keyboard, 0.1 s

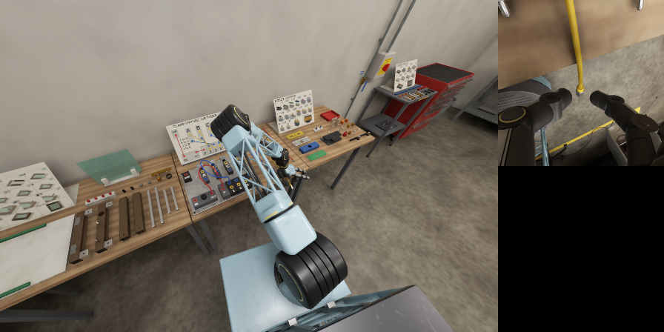R 287 966 693, 38 92 -7, 91 -35 22, 24, tips 0 -24 175, 30 124 157, 0 23 178, -30 123 159. Base. Head -17 49. Camera 1835, 0 75 66, 100 0 0

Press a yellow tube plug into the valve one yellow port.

> d2 f5 x1
